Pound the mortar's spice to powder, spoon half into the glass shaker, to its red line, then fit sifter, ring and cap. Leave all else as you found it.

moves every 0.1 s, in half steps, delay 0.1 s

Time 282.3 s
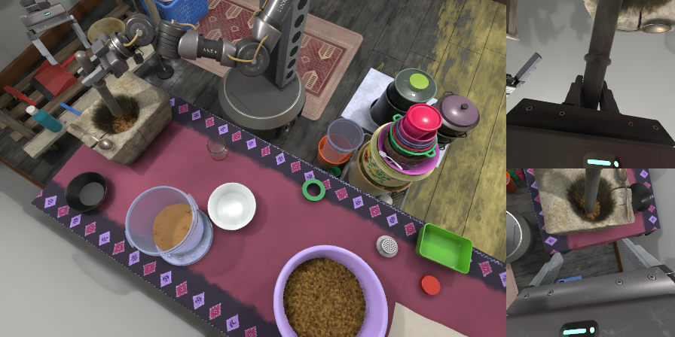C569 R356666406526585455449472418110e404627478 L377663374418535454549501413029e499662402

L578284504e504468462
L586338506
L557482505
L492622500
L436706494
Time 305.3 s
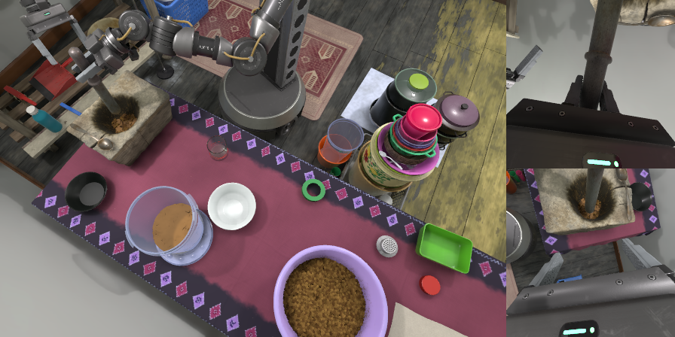C569 R356665407526585454449472419110e404628478 L376659374418534454549501413029e497658398

L562296529e503466464
L571316539e501478479
L568418536
L519576507
L460686475
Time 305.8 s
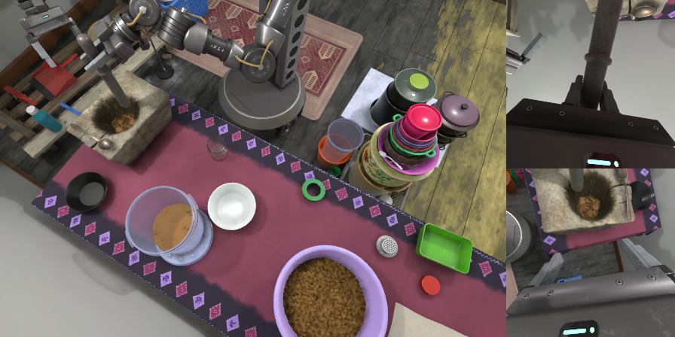C569 R355666406527585455449473418110e404628478 L389642377419536454549500413029e503658394

L439656465
L463442487
L493282512e435438480
L513300524
L511482518
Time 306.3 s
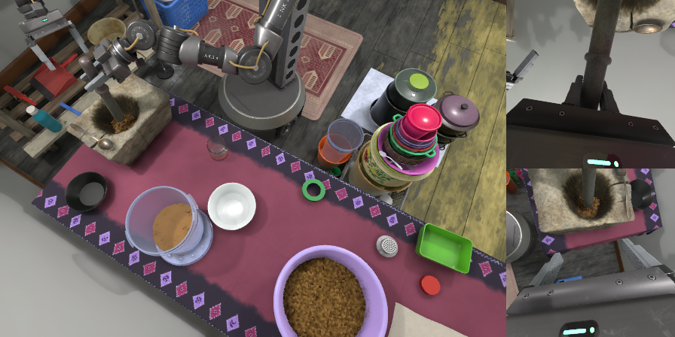C569 R353668404527585455449474418110e404627478 L379648372419535454549500413029e500656394

L484660500
L476708473
L507548455e516500491
L547326450e504452453
L574288458e505452451
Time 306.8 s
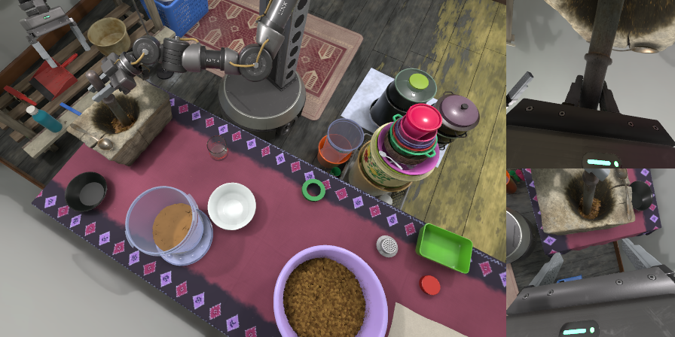C569 R354668405527585455449473418110e404627478 L378667370419535454549500413029e502659396

L572392468
L526564495
L468674521
L444668538
L465464530
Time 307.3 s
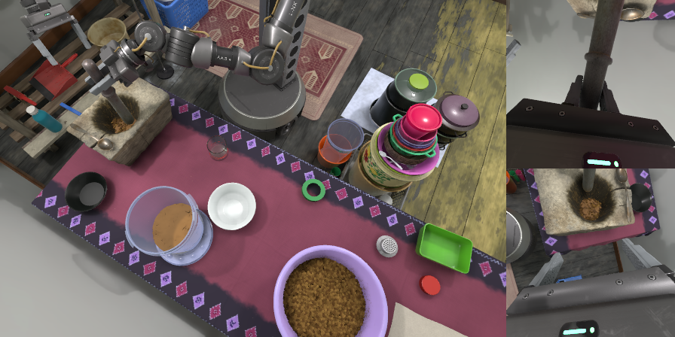C569 R357665406526585455449472418110e404627478 L386656365418534454549501413029e507658392

R503498510 L498294517e443440480
L520302513e457444478
R518488514 L519468518
L492658523
R501502502 L471704508
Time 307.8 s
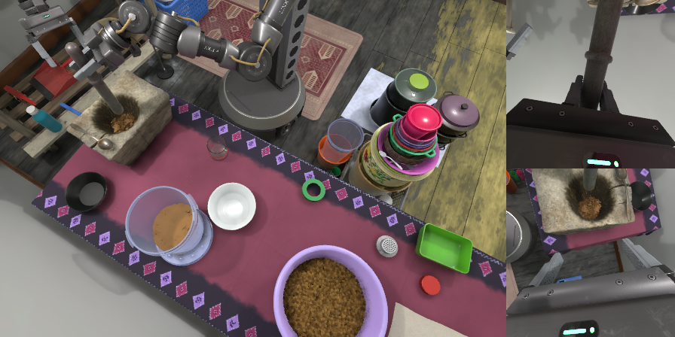C569 R356666406527585455449473418110e404628478 L383642369418535454549500413029e500654393

L468532467e475484500
L477314430e442414460
L491294422
L505440457
L510638520
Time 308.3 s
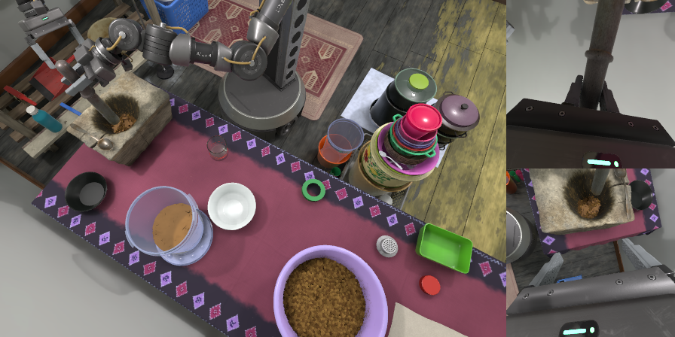C569 R354667405527585455449473418110e404627478 L375642359419535454549500413029e495649391

L512690561
R499504504 L512532559e507526519
L512318522e467450478
L517298502
L522450511
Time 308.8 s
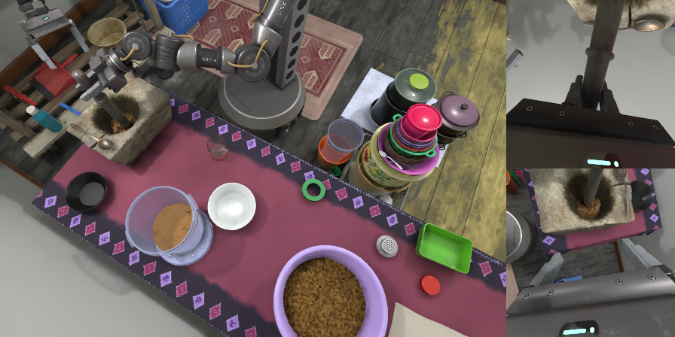C569 R354667405527585455449473418110e404627478 L377651365418535454550501413029e498654394

L511654524
L506708529
L501532527e497510511
L498306515e447442481
L501292512e443436480
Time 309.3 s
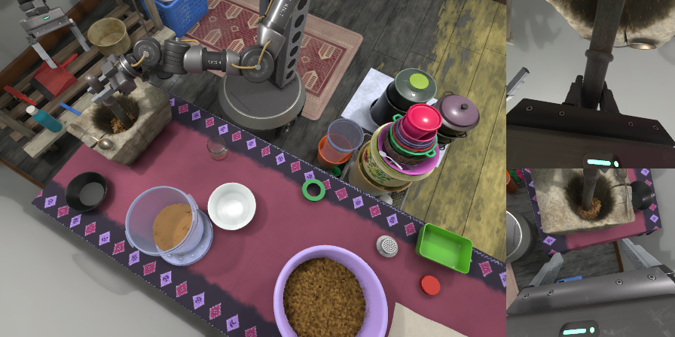C569 R354667405527585455449473418110e404627478 L379665369419535454549500413029e502660397

L507400512
L505484505
hold
L502492499
L463490493
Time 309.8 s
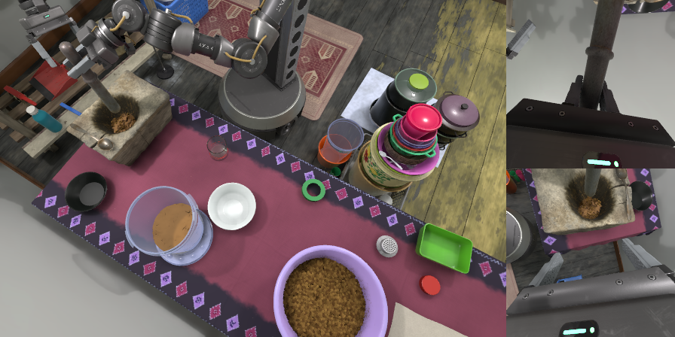C569 R355667405527585455449473418110e404627478 L378640369419535454550500413029e495652394

L411498478
L432588485
L511710510e535566532
L563636520e564568506
L552404507e514488476
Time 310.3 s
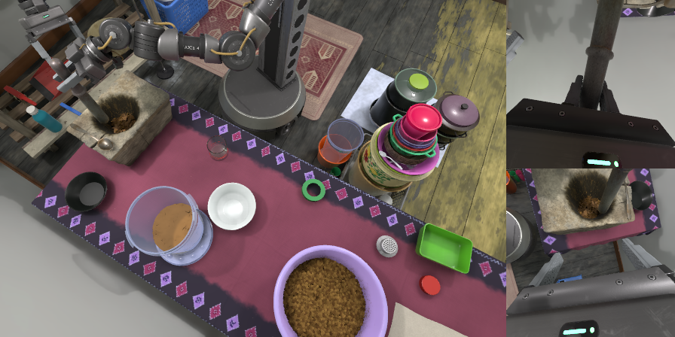C569 R354667406527585455449473418110e404627478 L367657367419535454550500413029e491652398

L518284497e465436468
L504354499
L513568511
L527720509
L521650525
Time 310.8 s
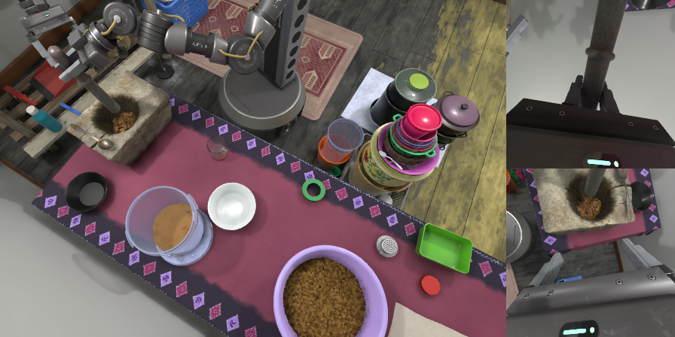C569 R355666406527585455449473418110e404627478 L373643368418534454549501413029e493651394

L482406550e451468511
L451288571e404418503
L445348575
L486554533
L535704470
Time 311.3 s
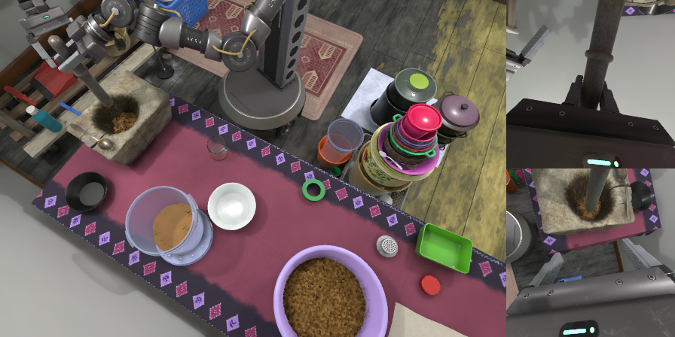C569 R355666406527585455449473418110e404627478 L368641378419535454550500413029e487649399

L557632443e565546487
L534406466e504474470
L501278502e455430471
L495346512
L507558504
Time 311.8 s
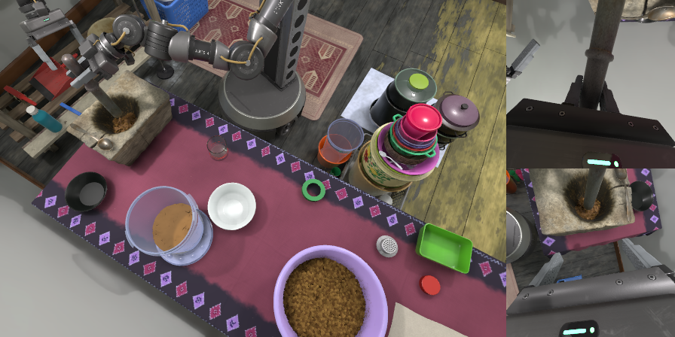C569 R355667404527585455449473418110e404627478 L373644371418535454550501413029e492651395

L522718475
L542666487
L540444535e512500491
L532290582e469460484
L526322590e465466493
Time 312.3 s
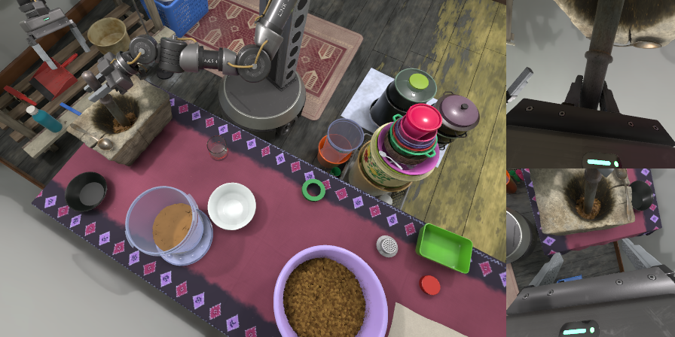C569 R355667404527585456449473418110e404627478 L377662371419536454549500413029e500658397

L520470559
L498642486
L488700431
R504504499 L489538443e498494494
L493320488e453442479
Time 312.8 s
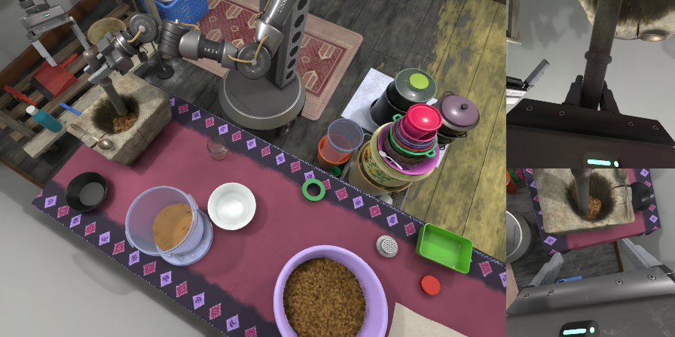C569 R355667405527585455449473418110e404627478 L379664377419535454550500413029e501659397

L496284522e444438484
L503420518
L497626490
L497722459
L527612470
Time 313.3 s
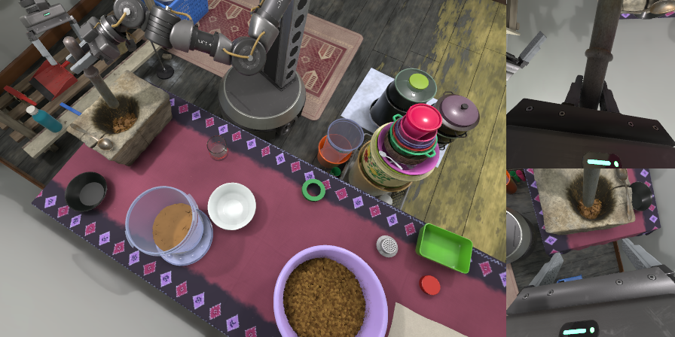C569 R356666407527585454449472418110e404627478 L376648376418534454549501413029e496653395

L558388499e525484469
L577290525e511468464
L580338522
L555474512
L493620496
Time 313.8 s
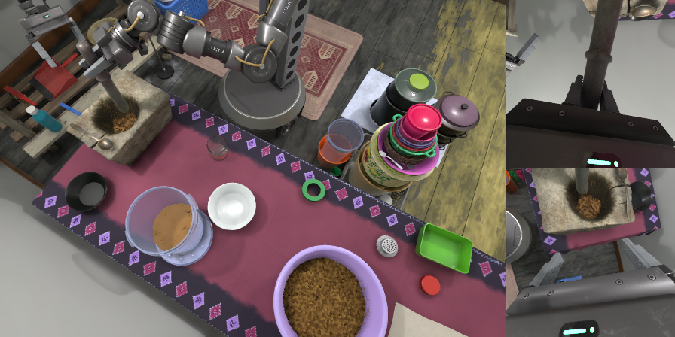C569 R355666406527585455449473418110e404627478 L388641374419535454549500413029e503655391

L443706480
L447594489
L477366508e442454491
L505274517e442436476
L513352517
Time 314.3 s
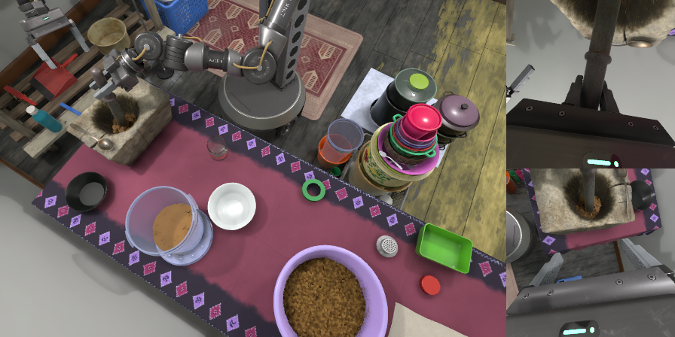C569 R354668405527585455449473418110e404627478 L380658371419536454550500413029e503657393

L496554509
L469704494
L481678476
L520470457e507482480
L552292447e498440447
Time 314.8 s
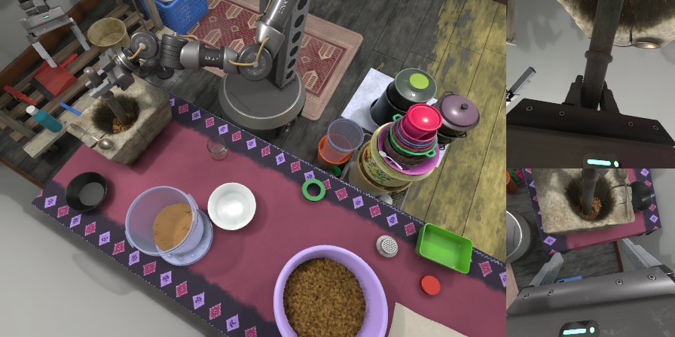C569 R355667405527585455449473418110e404627478 L377668371418534454549500413029e501658395

L562310446e504450453
L546454465
L497620503
L458714538
L462592552
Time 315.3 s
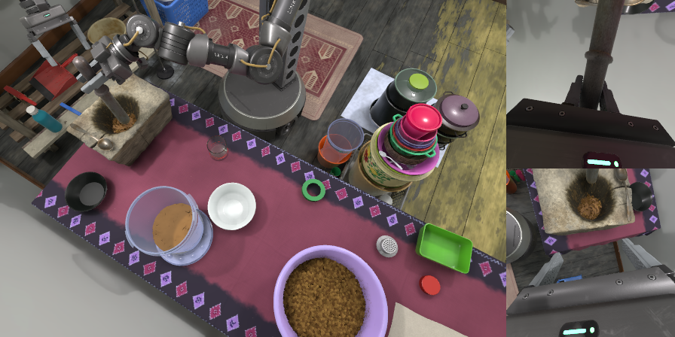C569 R356666406527585455449473418110e404627478 L386648361418534454550500413029e505653388

L491362538e451460496
L516284514
L522366511
L503574518
L477716523
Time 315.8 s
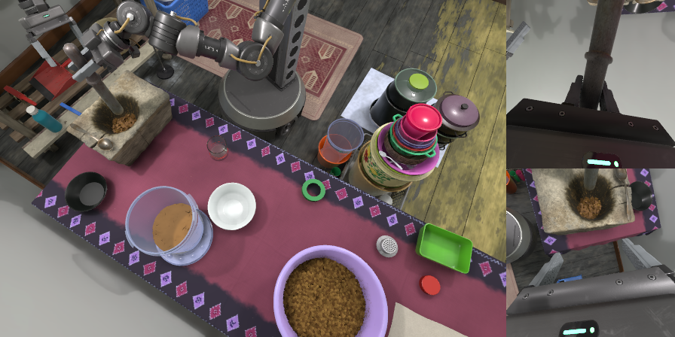C569 R355666406527585455449473418110e404627478 L382640368419535454550500413029e499652391

L469656502
L471418460e453448486
L473288431e431398458
L480338435e443414472
L498538484e489498507
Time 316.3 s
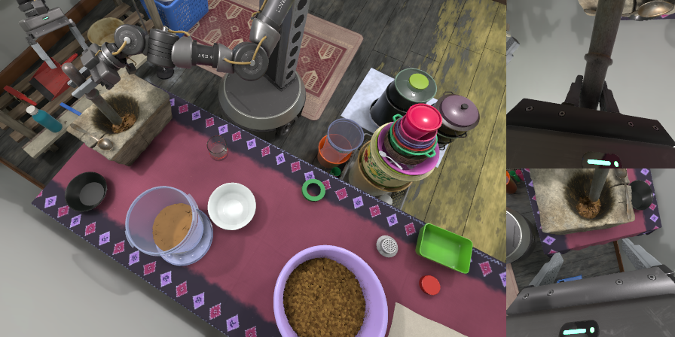C569 R354667405527585455449473418110e404627478 L374645362418534453550501413029e495649391

L513696540e530574542
L525650564e535572536
L526422543e497494497
L520280507e467438470
L518342504e470450479
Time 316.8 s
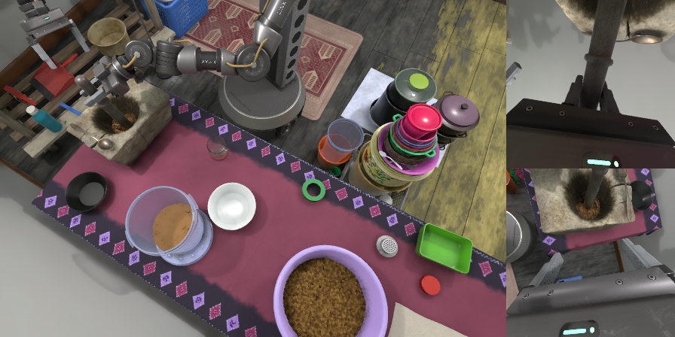C569 R354667405527585455449473418110e404627478 L376659365419535454550501413029e499655393

L514548515e512518507
L509714527e542570534
L511664532e531556529
L509422525e479480497
L504278514e446434477
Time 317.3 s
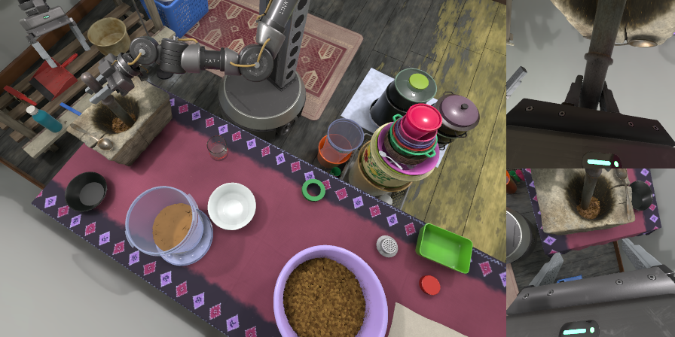C569 R355667405527585455449473418110e404627478 L378668368418535454549501413029e502659395

L506326513
L507456512
hold
hold
L443498495498500501504
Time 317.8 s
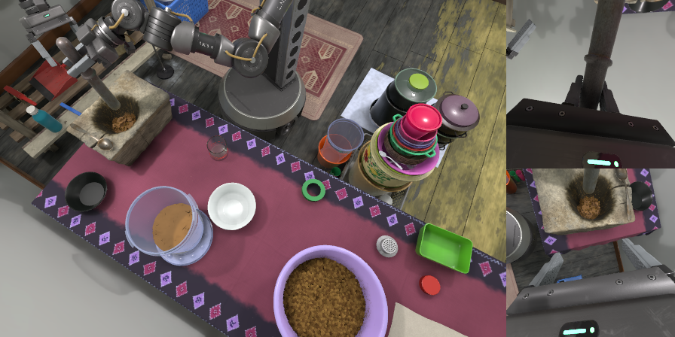C569 R355667406527585455449473418110e404627478 L378640370419535454550500413029e496651392

L400516496
L441622505
L532708512e548576526
L568578505e558548491
L542348493e498462468
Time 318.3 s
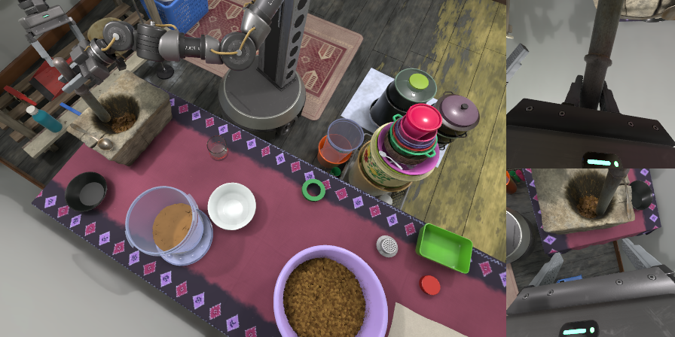C569 R354667406527585455449473418110e404627478 L368662369419535453550499413029e492653397

L507288496e461432471
L504410507
L514620513501500498500
L531718508
L518586530e513532519
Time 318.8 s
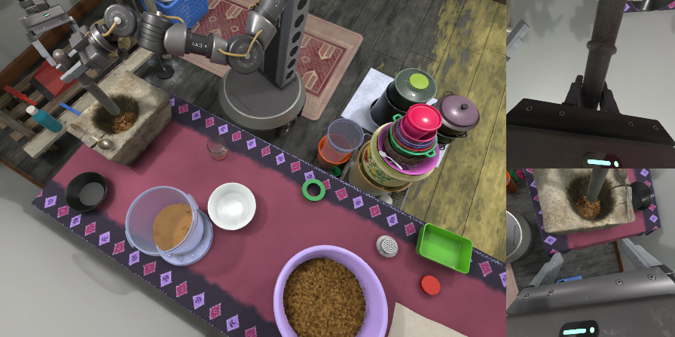C569 R355666407527585455449472418110e404627478 L373647369418534454549500413029e494650393

L484350562e441454505
L458302584e413430507
L460412573
L500608515
L539700452
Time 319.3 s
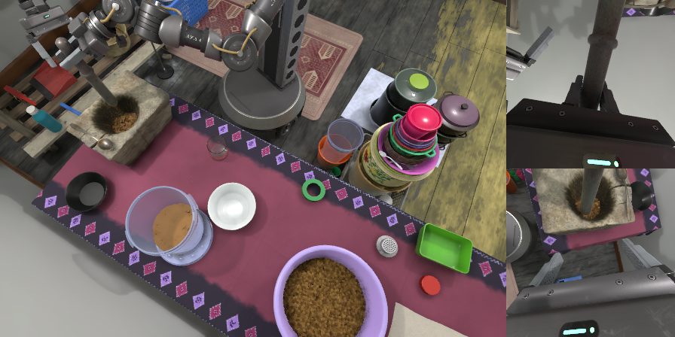C569 R355666406527585455449473418110e404627478 L369642381419535454550500413029e488649397

L545570442502500501504e543522484
L516350475e481452474
L493304506e454438481
L494408510500500500504e468468496
L509612494e520532511
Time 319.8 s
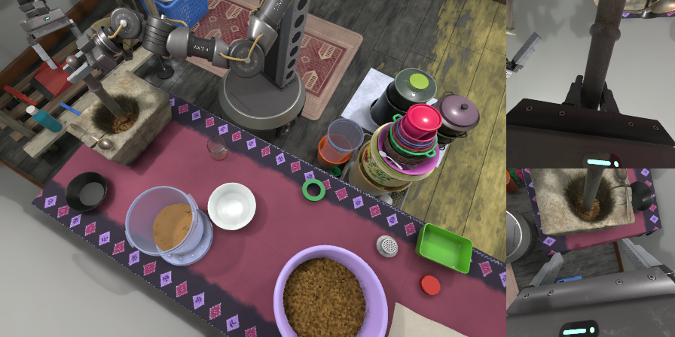C569 R355667405527585455449473418110e404627478 L373642372418534454550500413029e493649393

L527722470e547566522
L544614494e545542505
L546402541e506488484
L537314575e480472487
L534348574499500502500e478478494
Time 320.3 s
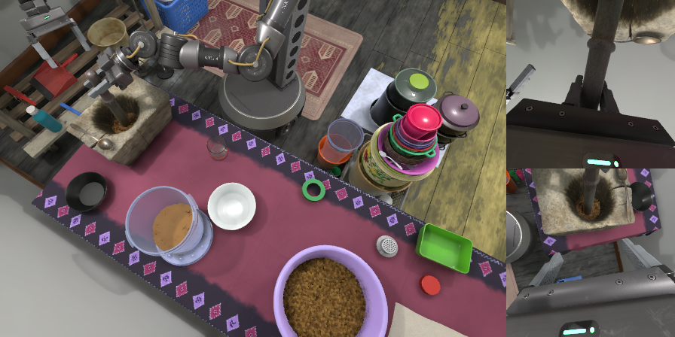C569 R355667405527585455449473418110e404627478 L379659373419535454549500413029e500656394

L527490547
L498644484
L477696438
L477532452e486490502
L486330493502500501504e449444487
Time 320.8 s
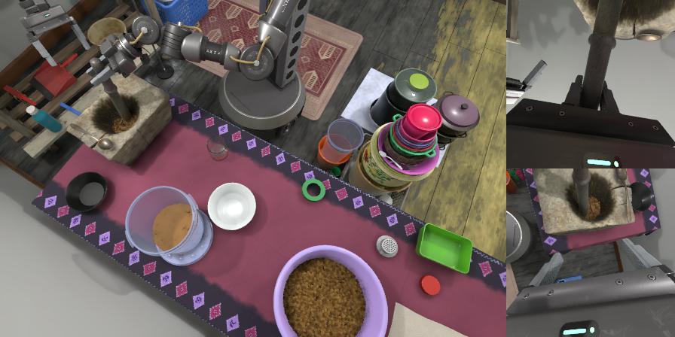C569 R355666405527585455449473418110e404627478 L380663376419534453550499413031e502657393

L492310517503500503504e447446489
L499426513
L494624491
L491720467
L523608471e533526501
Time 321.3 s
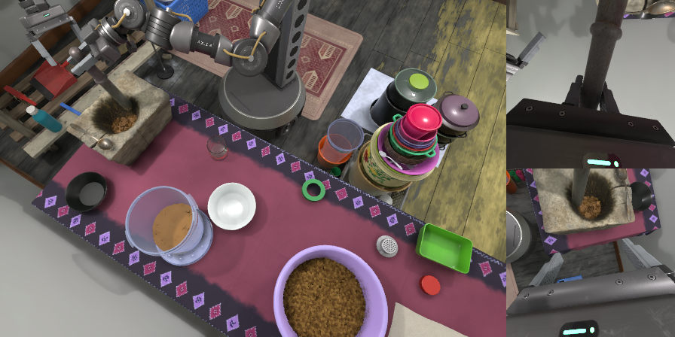C569 R355666406527585455449472418110e404627478 L376648375418534454550501413029e497651392

L556400491e528482466
L577310502e520470459
L579342502
L557466505
L501600502
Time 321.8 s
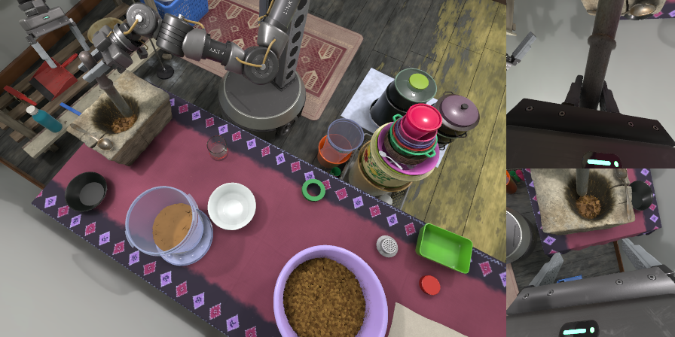C569 R355667405527585455449473418110e404627478 L387642371419535454550500413029e504653388

L449688497
L444632499
L472418510e451466501
L500308515e445440482
L507328511
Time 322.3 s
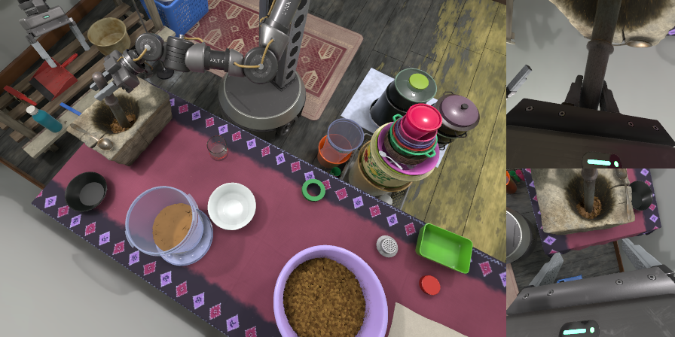C569 R355667406527585455449473418110e404627478 L381661371419535454550500413029e504656391

L502482514
L480660510
L473698493
L500536461e503496495
L530348440e494444456
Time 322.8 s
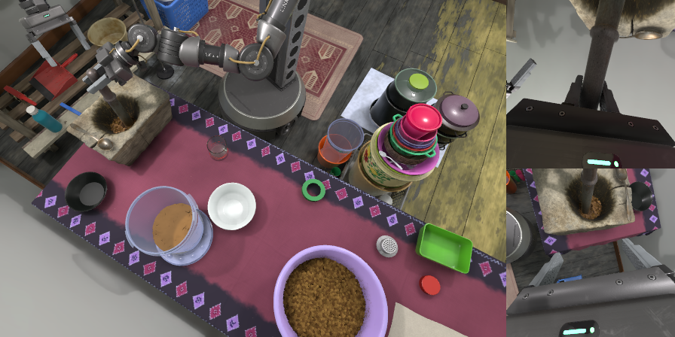C569 R355666406527585455449473418110e404627478 L378663371418533453550500413030e501655393

L539318423e499438451
L538412442
L508588500
L476702550
L475602561e483534536
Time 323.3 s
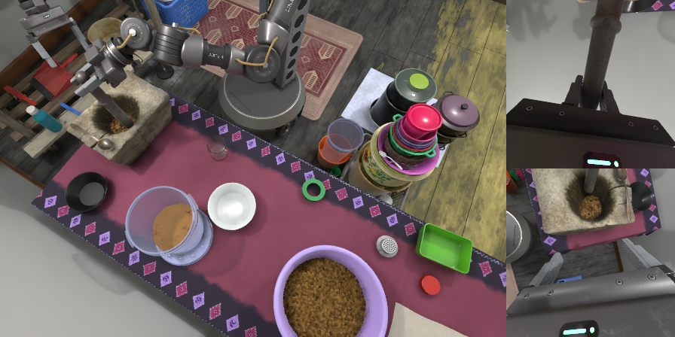C569 R355666406527585455449473418110e404627478 L383646359418534454549502413029e504650386

L496378530495500497504e462464491
L511322503497500497504e462444475
L515380500
L508562523
L489702536
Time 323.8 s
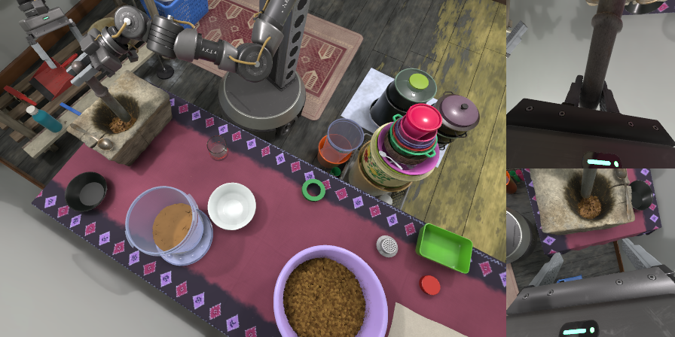C569 R355667405527585455449473418110e404627478 L381642366419535454550500413029e499649389

L472642512e491528529
L459428463e444446492
L453328432e424402473
L455346433499500502500
L490528486
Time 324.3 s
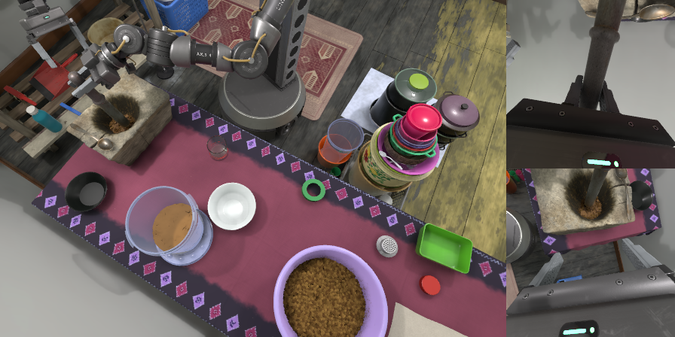C569 R354667405527585455449473418110e404627478 L372647362419535454550501413029e495647390

L526686545
L543642561
L534426532e510494489
L520316497e477440467
L509344494e471446477
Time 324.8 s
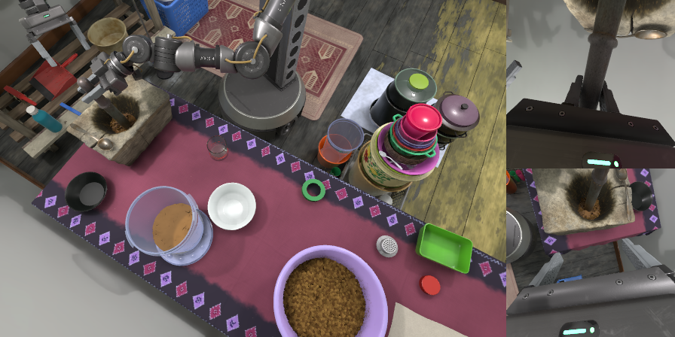C569 R355666406527585455449473418110e404627478 L375659366419535454550500413029e498653392

L516536514e510514506
L521704532e542572532
L523656531e534558526
L511420520e484482494
L500322508e454442481
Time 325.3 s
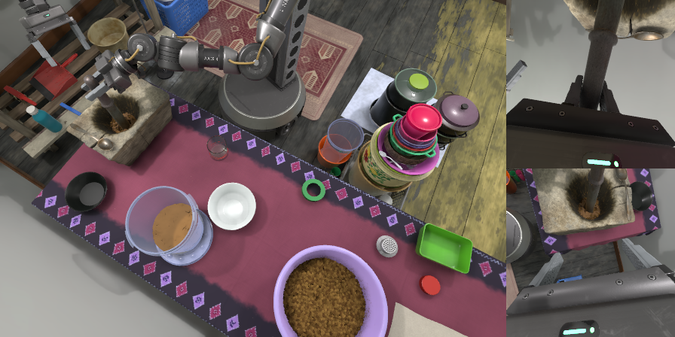C569 R355666406527585455449473418110e404627478 L378663369418533453550501413029e501655393

L498344507
L507446512
hold
hold
hold
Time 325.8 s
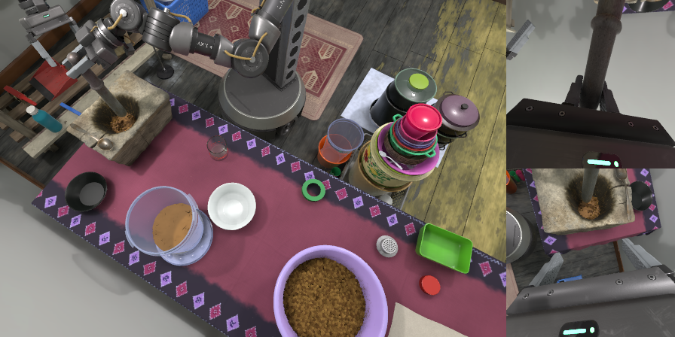C569 R355666406527585455449473418110e404627478 L378640370419535453550500413029e496649390

L503490505
hold
L487490512
L441498520
L430548525
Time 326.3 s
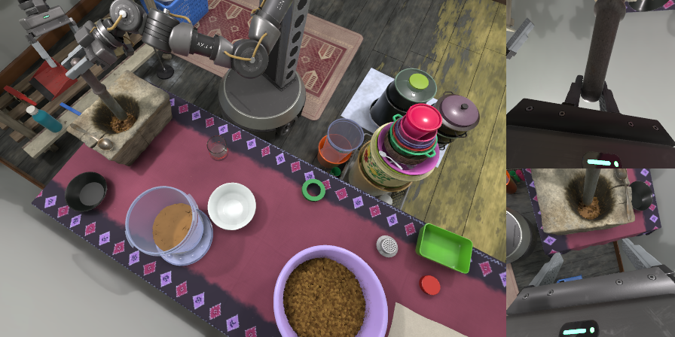C569 R355667405527585455449473418110e404627478 L377640369419534453550500413029e495648390

L491666519
L555684506e565572510
L564510491501500498500e542516480
L531362483503500497504e486456473
L496348486502500501504
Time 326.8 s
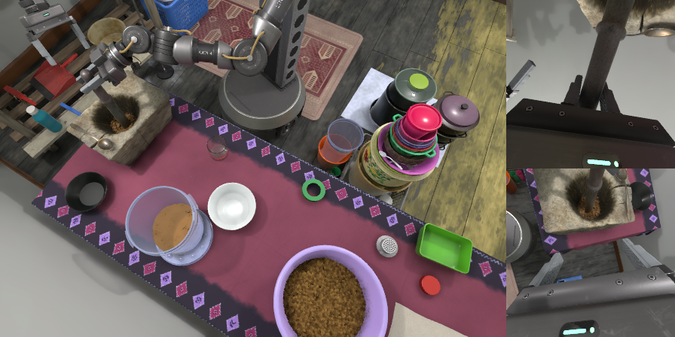C569 R356666406527585455449472418110e404627478 L376659372419534453549499413030e498653393

L502482499
L527660507498500499504
L541688514
L522508542e501512510
L487370574e440460508
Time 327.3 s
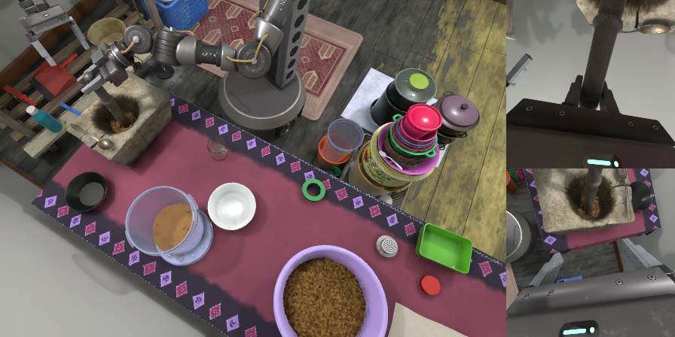C569 R355666406527585455449472418110e404627478 L378659371417531454549501413029e501655392

L462344583e423450512
L481466559e464484514
L516646498e533536508
L537678445503498503504e556548501
L527508445e521502486
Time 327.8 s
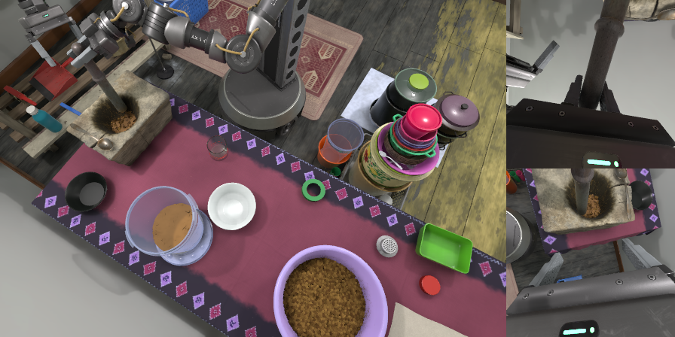C569 R355666407527585454449472418110e404627478 L374651383418534453549498413030e495651393

L501340481506500498504e467454484
L484332502502502501504e452452492
L498468507e485490504
L515662486500500500504e532542512
L531704475e550558516
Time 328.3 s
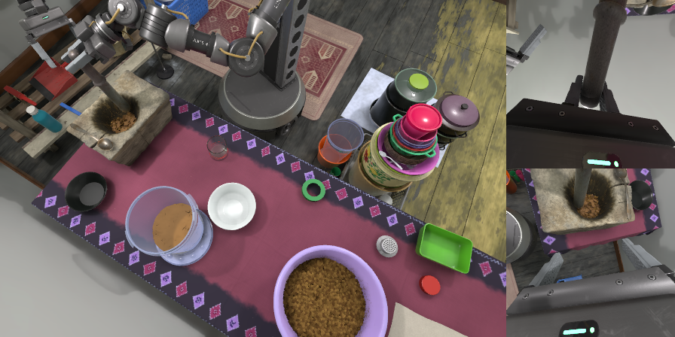C569 R354667406527585455449473418110e404627478 L375642376418535454549500413029e495648391

L545554498e538524494
L547386545503502495504e507488486
L545330558e489480489
L550380561499500502504
L529536530
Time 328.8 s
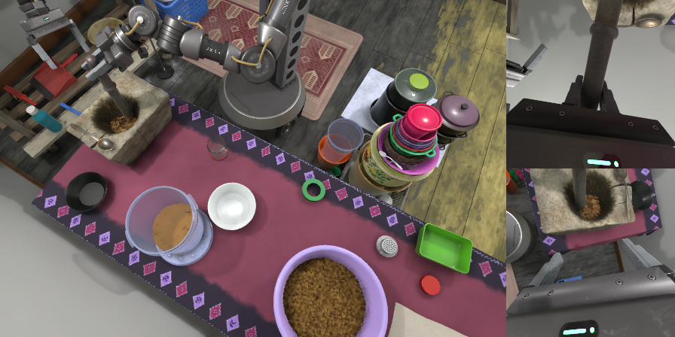C569 R354668405527585455449473418110e404627478 L384645378418535454549500413029e502652389

L490664478
L465686445502498499500
L470498465e474486503
L486340502e448454493
L493318512e450454493
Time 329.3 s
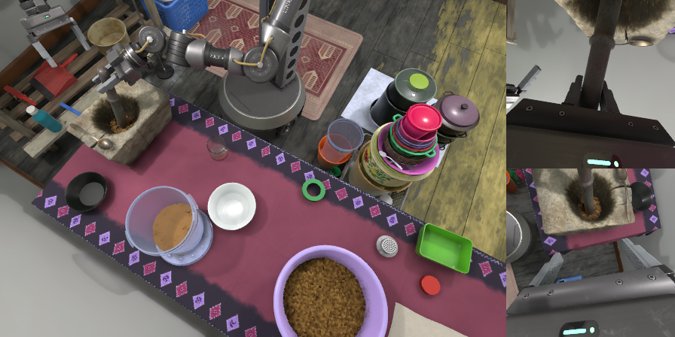C569 R355666405527585455449473418110e404627478 L383662375419535453550499413029e504654389

L501426512
L493618498
L485724473
L510632468e527528507
L544430480502500499504e527484470
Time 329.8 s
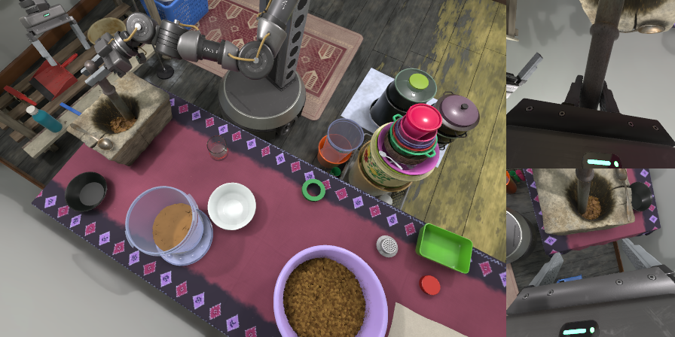C569 R355666406527585455449472418110e404627478 L379661374418534453550500413030e501653390

L567320486e520466459
L573328485499500502504
L570422492
L523558500
L472646503
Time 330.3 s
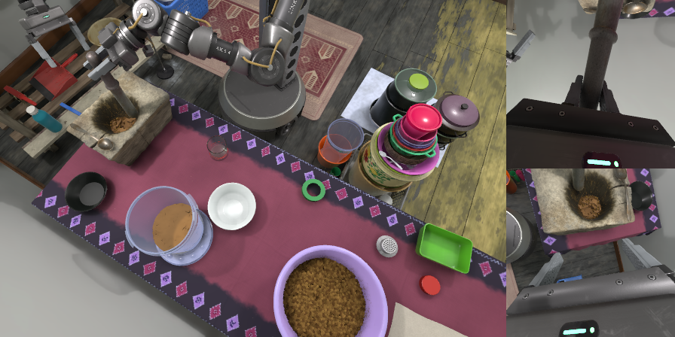C569 R355666406527585455449473418110e404627478 L392641370418535454549500413029e509651384

L442694509
L457562511e461506525
L489396513e457462493
L505308509e452446482
L508336506
